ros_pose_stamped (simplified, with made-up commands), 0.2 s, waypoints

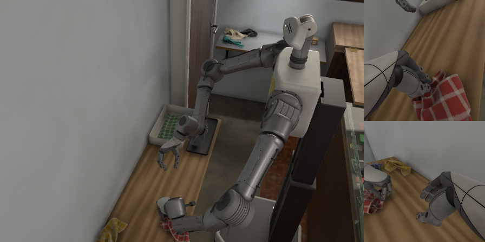R 529 216 136, -22 42 -88, 88 47 0, 36, tips 14 25 134, 25 77 136, 7 77 136, -12 77 131. L 478 409 21, -2 1 -100, -75 66 2, 0, tips 17 -41 135, 24 -55 136, 6 -53 135, -12 -52 132. Base. Camera 178 1222 1371, 21 -72 -66, -96 -29 1
right_pose: {position: {x: 0.5290, y: 0.2162, z: 0.1359}, orientation: {x: -0.501, y: -0.831, z: -0.126, w: 0.206}}
right_gripper: {position: 0.0361}
right_thumb: {thumb_x: 0.0143, thumb_y: 0.0246, thumb_z: 0.1339}
right_index: {index_x: 0.0248, index_y: 0.0766, index_z: 0.1355}
right_middle: {middle_x: 0.0066, middle_y: 0.0771, middle_z: 0.1355}
right_ring: {ring_x: -0.0116, ring_y: 0.0775, ring_z: 0.1312}
left_pose: {position: {x: 0.4776, y: 0.4095, z: 0.0205}, orientation: {x: 0.409, y: -0.912, z: -0.010, w: 0.005}}
left_gripper: {position: 0.0000}
left_thumb: {thumb_x: 0.0169, thumb_y: -0.0406, thumb_z: 0.1345}
left_index: {index_x: 0.0243, index_y: -0.0545, index_z: 0.1358}
left_middle: {middle_x: 0.0060, middle_y: -0.0527, middle_z: 0.1354}
left_ring: {ring_x: -0.0115, ring_y: -0.0516, ring_z: 0.1318}
base: {forward: 0.0000, left: 0.0000, turn_left: 0.000}

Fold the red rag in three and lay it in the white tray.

right_pose: {position: {x: 0.5289, y: 0.2160, z: 0.1361}, orientation: {x: -0.501, y: -0.831, z: -0.126, w: 0.206}}
right_thumb: {thumb_x: 0.0145, thumb_y: 0.0246, thumb_z: 0.1339}
right_index: {index_x: 0.0247, index_y: 0.0766, index_z: 0.1356}
right_ring: {ring_x: -0.0116, ring_y: 0.0777, ring_z: 0.1316}
left_pose: {position: {x: 0.4802, y: 0.4083, z: 0.0325}, orientation: {x: 0.409, y: -0.912, z: -0.010, w: 0.005}}
left_thumb: {thumb_x: 0.0196, thumb_y: -0.0650, thumb_z: 0.1248}
left_index: {index_x: 0.0211, index_y: -0.0397, index_z: 0.1296}
left_middle: {middle_x: 0.0058, middle_y: -0.0460, middle_z: 0.1318}
left_ring: {ring_x: -0.0115, ring_y: -0.0515, ring_z: 0.1318}
